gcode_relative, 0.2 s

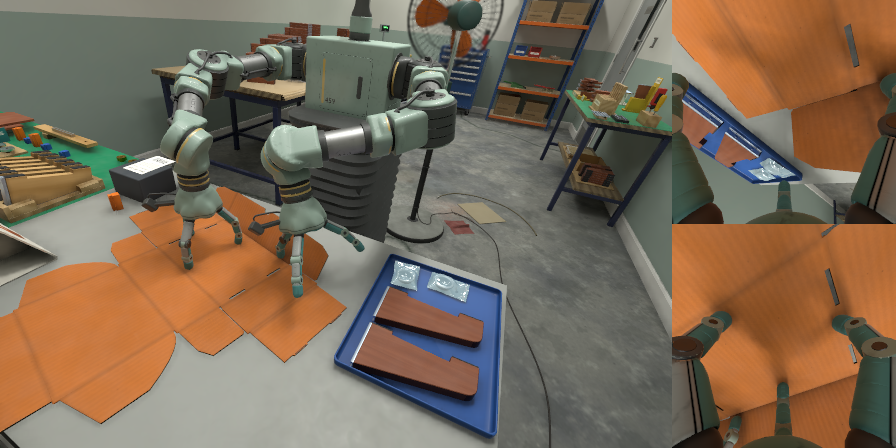R 628 -76 17, 0 -1 -100, -95 -30 0, 123, tips 0 -71 147, 57 35 147, -62 34 146. L 595 192 43, 8 33 -94, -22 -91 -34, 142, tips 0 104 131, 91 -52 132, -91 -52 132. Base. Camera 1034 425 476, -77 -34 -55, -45 89 8

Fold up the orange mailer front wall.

T1 G91 G1 X-4.2 Y0.6 Z0.1 A0.0 B0.0 C2.8 S125.8
T2 G91 G1 X-13.7 Y-0.7 Z-0.9 A0.0 B-0.2 C2.2 S142.1
